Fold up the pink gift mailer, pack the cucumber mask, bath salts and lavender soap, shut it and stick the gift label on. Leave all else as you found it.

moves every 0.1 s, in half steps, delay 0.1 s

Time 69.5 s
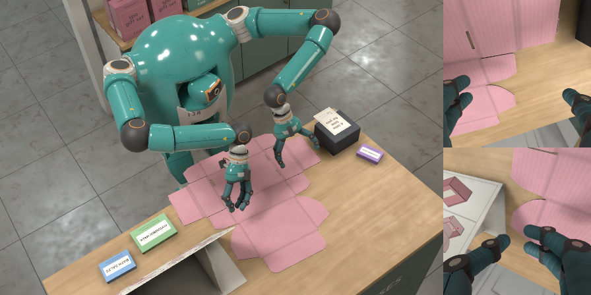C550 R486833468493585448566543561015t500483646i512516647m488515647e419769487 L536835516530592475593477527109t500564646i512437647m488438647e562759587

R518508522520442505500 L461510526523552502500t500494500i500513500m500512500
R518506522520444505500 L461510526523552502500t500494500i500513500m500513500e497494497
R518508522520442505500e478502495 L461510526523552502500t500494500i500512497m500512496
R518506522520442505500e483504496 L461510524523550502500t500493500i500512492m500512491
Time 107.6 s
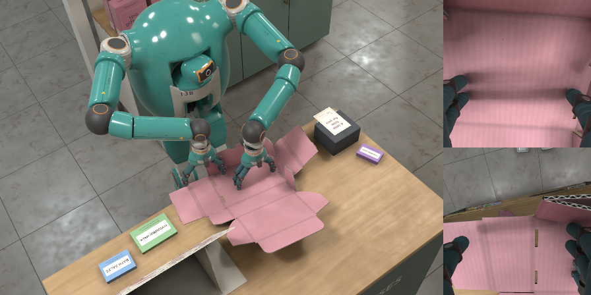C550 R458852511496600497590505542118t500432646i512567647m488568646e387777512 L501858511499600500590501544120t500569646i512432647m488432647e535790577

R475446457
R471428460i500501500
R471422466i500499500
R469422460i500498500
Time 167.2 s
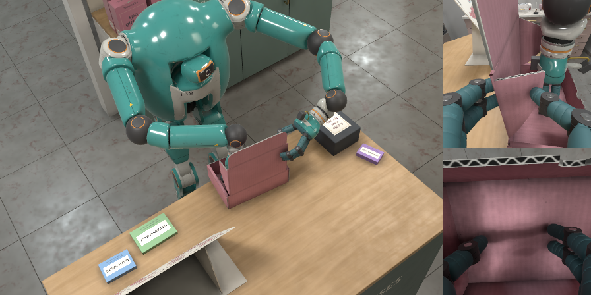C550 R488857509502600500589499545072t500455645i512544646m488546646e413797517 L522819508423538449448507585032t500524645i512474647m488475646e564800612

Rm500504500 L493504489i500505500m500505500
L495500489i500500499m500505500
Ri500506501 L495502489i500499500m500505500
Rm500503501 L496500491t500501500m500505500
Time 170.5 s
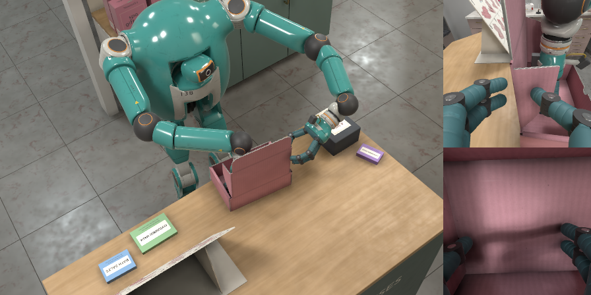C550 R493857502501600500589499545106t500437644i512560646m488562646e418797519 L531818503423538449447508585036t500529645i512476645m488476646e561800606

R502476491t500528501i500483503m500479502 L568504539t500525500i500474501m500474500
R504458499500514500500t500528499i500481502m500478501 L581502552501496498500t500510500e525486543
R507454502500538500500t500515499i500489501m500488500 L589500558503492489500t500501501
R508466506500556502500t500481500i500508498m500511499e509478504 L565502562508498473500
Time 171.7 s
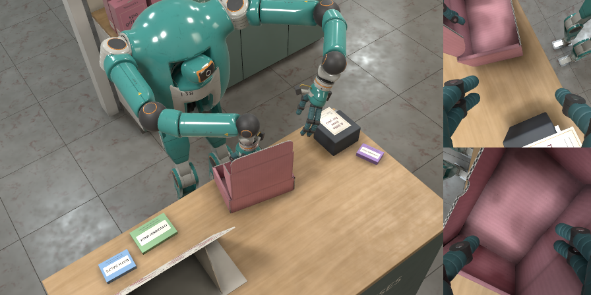C550 R498838503500600499582499443092t500445646i512554646m488553647e425787521 L541820540466593484492514599092t500556645i512446647m488446647e569777623

R507472504500566500500 L456504561519534446500e488460478
R485470514500556500500e481484488 L465504548516526457500
R438472526500536500500e430490466 L485502522507512480500
R404474522500516500500e397496458
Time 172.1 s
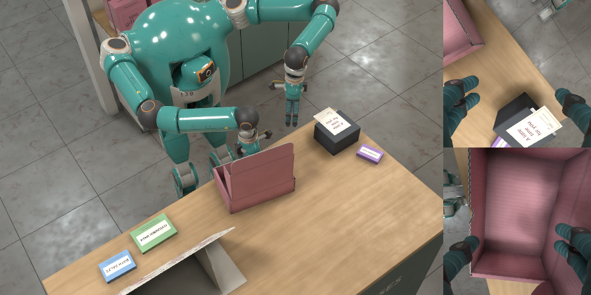C550 R496831506501600499550499414092t500445646i512554646m488554647e424784521 L534821552500600499515501599092t500556645i512446647m488446647e567769620

R385484502e385502461 L498504500
R379490479502498501500
R381494460502496501500
R385502446502496501500
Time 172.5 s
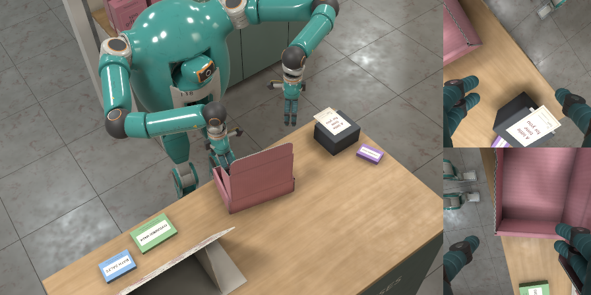C550 R471828504501600499548498412092t500445646i512554646m488554647e400784513 L534821552500600499515501599092t500556645i512446647m488446647e567769620

R393510436500494502500
R399516428500494502500
R406520423500494500500
R407522418500494500500e436500508
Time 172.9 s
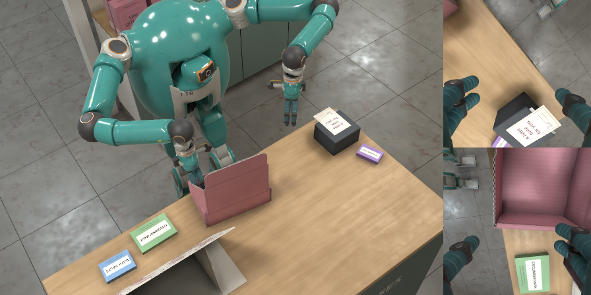C550 R448830490501600499551499414092t500445646i512554646m488554647e379785512 L534821552500600499515501599092t500556645i512446647m488446647e567769620

R407524418500494500500e447498509
R408522420500494502500m500501500e457500509
R407522418500494500500
R429520438500496500500
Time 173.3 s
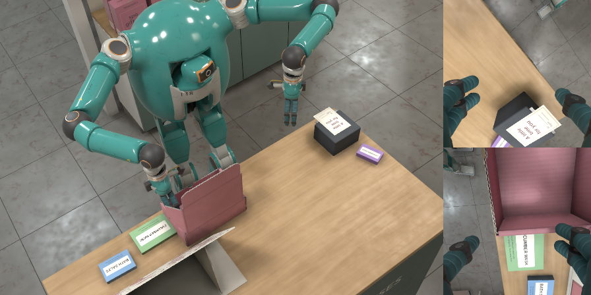C550 R428834472501600500555499417092t500445646i512554646m488554647e367785514 L534821552500600499515501599092t500556645i512446647m488446647e567769620

R466508471
hold
hold
hold
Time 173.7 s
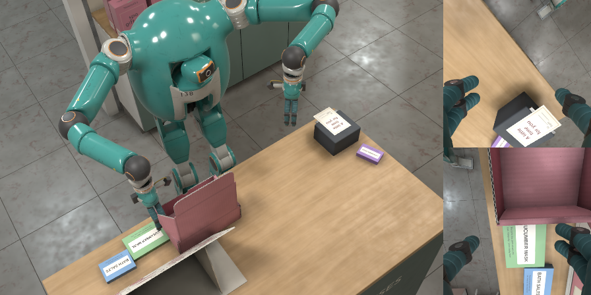C550 R421836466501600499556499417092t500445646i512554646m488554647e363786514 L534821552500600499515501599092t500556645i512446647m488446647e567769619

R502500500
hold
L498500500
hold
hold
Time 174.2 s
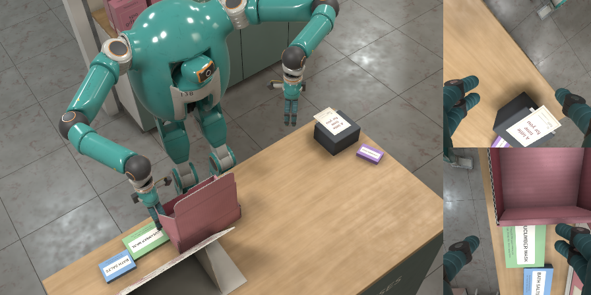C550 R421836466501600499556499417092t500445646i512554646m488554647e363786514 L534821552500600499515501599092t500556645i512446647m488446647e567769619

hold
R477522475t500492500i500509500m500508500
R456544449t500484500i500516500m500514500
R452562448t500487501i500513501m500516500
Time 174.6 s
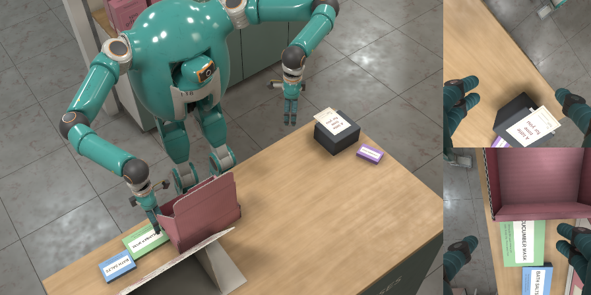C550 R418839462501600499556499417101t500440646i512559647m488559647e363786514 L534821552500600499515501599092t500556645i512446647m488446647e567769619

R464564462500502500500i500511499m500510499
R482542480t500496500i500504500
R494514493t500498499
R500500500
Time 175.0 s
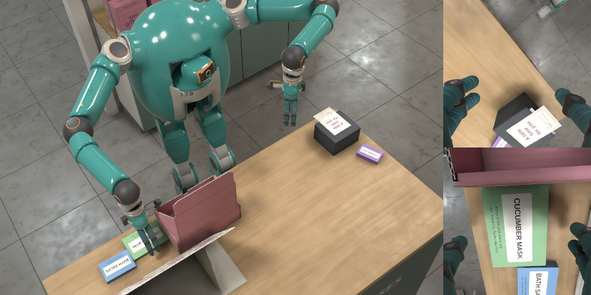C550 R412849455501600500555500417126t500429646i512572647m488571646e365792514 L534821552500600499515501599092t500556645i512446647m488446647e567769619

hold
Rm500500501
hold
R500498500
Rm500499500
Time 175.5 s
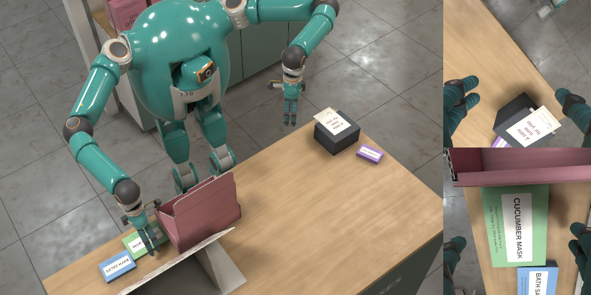C550 R412850455501600500555499417126t500428645i512572647m488572647e365792514 L534821552500600499515501599092t500556645i512446647m488446647e567769619

hold
hold
R500522500t500505500i500495500m500496500
R500540500m500495500
R500540500t500505500i500496500
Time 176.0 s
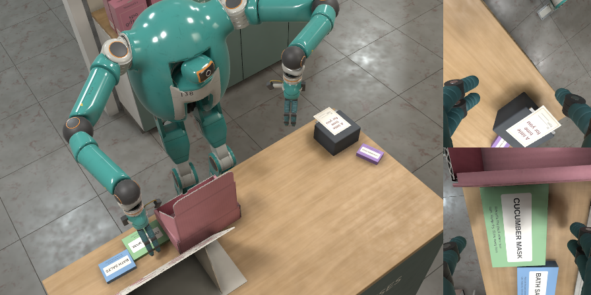C550 R412851455501600499555499417124t500429645i512570647m488570647e365792514 L534821552500600499515501599092t500556645i512446647m488446647e567769619

R500524500t500503500i500496500m500496500
Rt500503500i500496500m500496500
Ri500496500m500496500
Rt500503500i500496500m500496500
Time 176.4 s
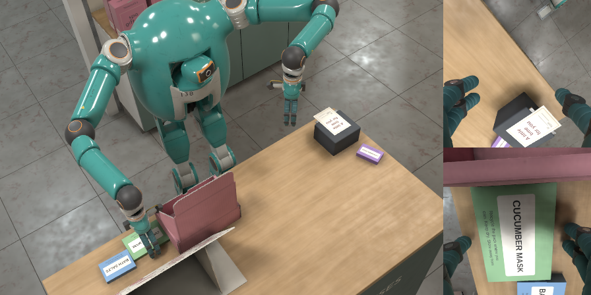C550 R412857455501600500555499417111t500435646i512564647m488564647e365795514 L534821552500600499515501599092t500556645i512446647m488446647e567769619

R500502500t500503500i500496500m500496500
Rt500503500i500496500m500496500
Rt500503500i500496500m500496500
Rt500503500i500496500m500496500
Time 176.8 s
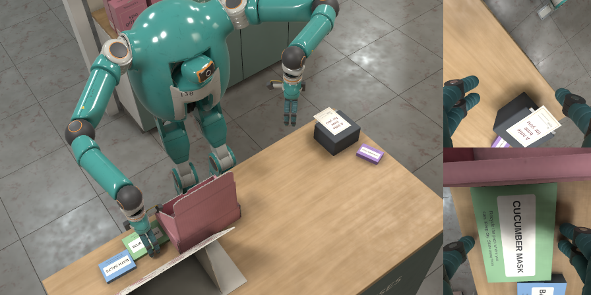C550 R412857455501600500555499417102t500439646i512558647m488558647e365795514 L534821552500600499515501599092t500556645i512446647m488446647e567769619

Rt500503500i500496500m500496500
Rt500503500i500496500m500496500
Rt500503500i500496500m500496500
Rt500503500i500496500m500496500
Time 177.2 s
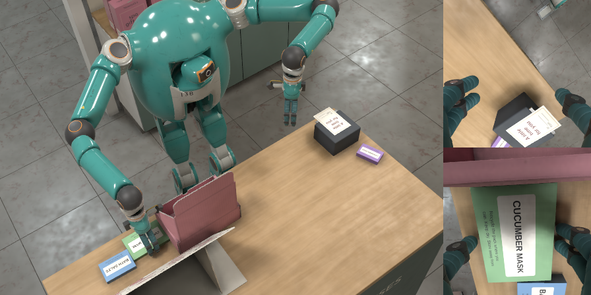C550 R412857455501600500555499417094t500443646i512554647m488554647e365795514 L534821552500600499515501599092t500556645i512446647m488446647e567769619

Rt500504500i500496500m500496500
Rt500504500i500496500m500496500
Rt500502500i500496500m500495500
Rt500501500i500499500m500499500
Rt500505500i500497500m500497500
Rt500510500i500494500m500494500
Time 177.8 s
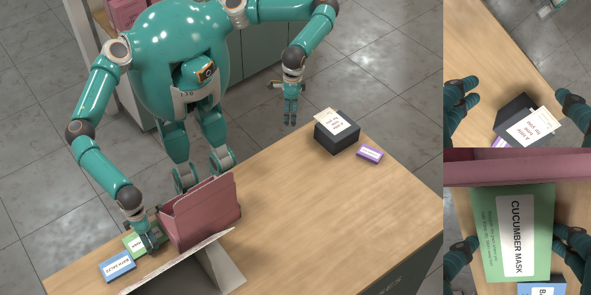C550 R412857455501600500555499417087t500446645i512550647m488550647e365795514 L534821552500600499515501599092t500556645i512446647m488446647e567769619

Rt500511500i500493500m500493500
R500494500t500512500i500491500m500490500
R500464500i500490500
R500430500e494462500
R497400505e492448500
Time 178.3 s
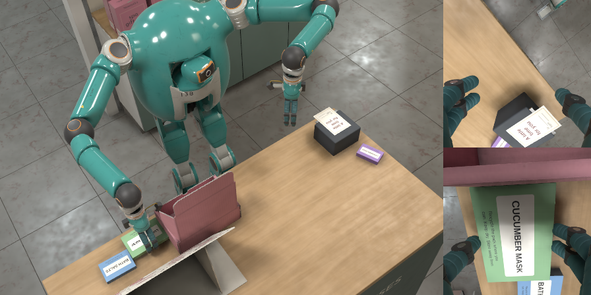C550 R412852455501600500555499417084t500447645i512549647m488549647e365794514 L534821552500600499515501599092t500556645i512446647m488446647e567769619

R491388515e483446504
R478402543
R473432573
R516464580500498500500
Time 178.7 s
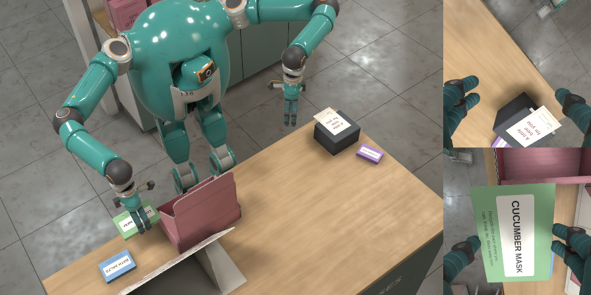C550 R409830462501600499555499417084t500447645i512549647m488549647e359783516 L534821552500600499515501599092t500556645i512446647m488446647e567769619

R571488577
R602504571
R610506561e559506479
R608508537e575506477
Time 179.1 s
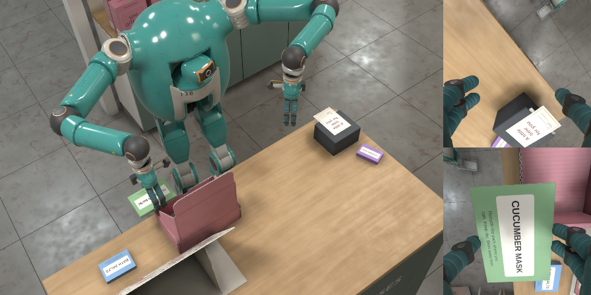C550 R424828478501600499556499417084t500447645i512549647m488549647e357782517 L534821552500600499515501599092t500556645i512446647m488446647e567769619

R602512511e587510478
R596518482e596512482
R588520463
R573536461500500500500
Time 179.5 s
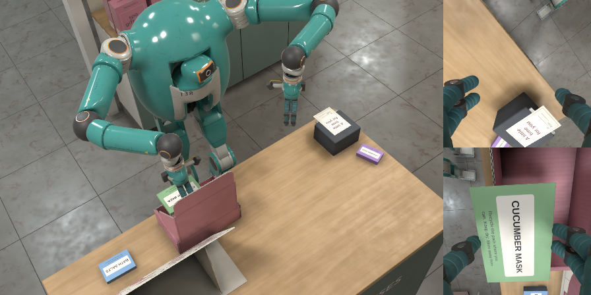C550 R443830480500600499556499417084t500447645i512549647m488549647e375784512 L534821552500600499515501599092t500556645i512446647m488446647e567769619

R554554470
R531570482
R507580494
R498570499
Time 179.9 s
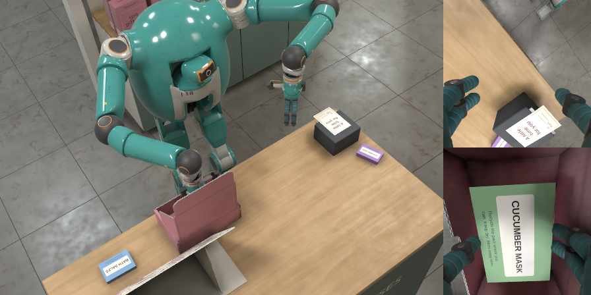C550 R456843473500600500556500417084t500447645i512549647m488549647e391789512 L534821552500600499515501599092t500556645i512446647m488446647e567769619

R500550500
R500536500
R500530500
R500518500
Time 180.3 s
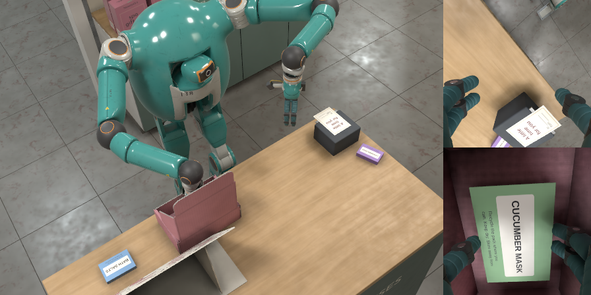C550 R455854473500600500556499417084t500447645i512549647m488549647e391796512 L534821552500600499515501599092t500556645i512446647m488446647e567769619

R500506500
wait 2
Rt500509501i500494500m500493500
R500502500t500503500i500498500m500498500
Rt500499500i500501500m500501500
R500504500t500498500i500502500m500502500
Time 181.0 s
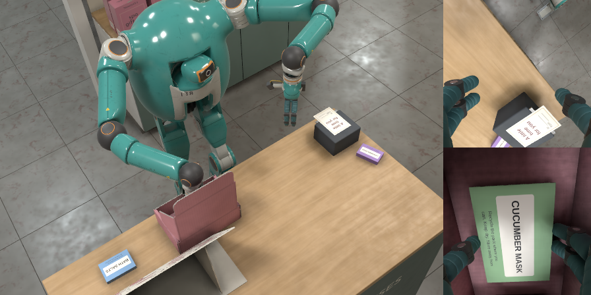C550 R455856473501600499556499417086t500446645i512549647m488549647e391797512 L534821552500600499515501599092t500556645i512446647m488446647e567769619

R500506502t500497500i500503500m500503500
R499506502t500496500i500504500m500504500
R498506500t500494500i500507500m500507500
R498506500t500496500i500507500m500507500
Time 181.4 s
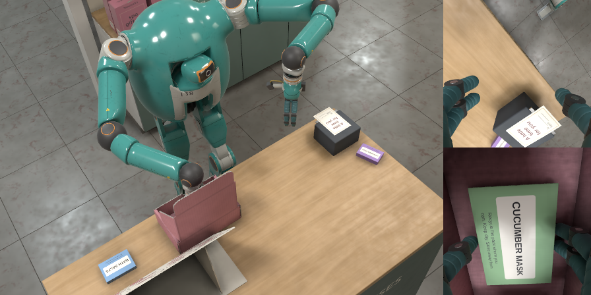C550 R455857474501600499556499417093t500442645i512553647m488553647e391798512 L534821552500600499515501599092t500556645i512446647m488446647e567769619

R498508500t500499500i500507500m500507500
R500510502i500506499m500506499
R513510511
R527508524502502501500i500506499
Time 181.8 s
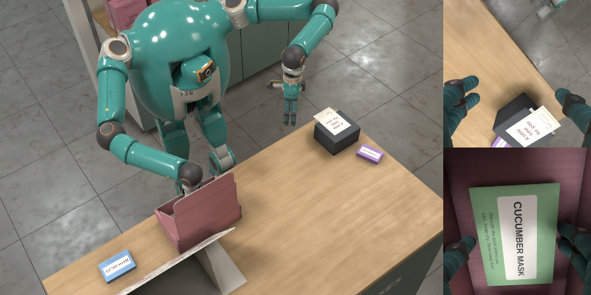C550 R455857474501600499556498417100t500441645i512557646m488559647e390798513 L534821552500600499515501599092t500556645i512446647m488446647e567769619

R540508535502502501500m500501500e523500500
R547508540500502502500i500503500
R552508545500504500500
R559508547502504500500
